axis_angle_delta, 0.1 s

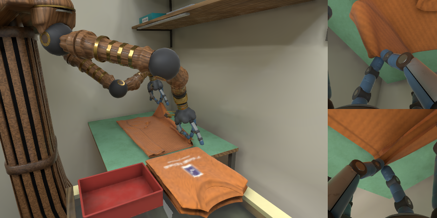R 696 -245 888, 24 0 -97, 97 3 24, 0, tips 0 -9 180, 126 0 173, 0 10 180, -115 0 177. L 733 260 980, 22 0 -98, -96 -17 -21, 0, tips 0 9 181, 115 0 177, 0 -9 180, -123 0 175. Base. Camera 88 -1196 1377, 41 87 -28, 90 -43 -3

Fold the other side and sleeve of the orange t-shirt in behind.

right position: -0.5 0.1 0.1; rotation: 0.08 -1.00 0.00 2.6; thumb: 0.0 1.9 -1.2; index: 0.3 0.0 -0.2; middle: 0.0 -2.6 -1.7; ring: 0.0 0.0 0.0
left position: -2.1 0.0 1.0; rotation: 0.08 -1.00 0.00 2.6; gripper: 0.0; thumb: 0.0 -2.1 -1.3; index: 0.0 0.0 0.0; middle: 0.0 2.7 -1.7; ring: -0.6 0.0 -0.4
base: 0.0 0.0 0.0
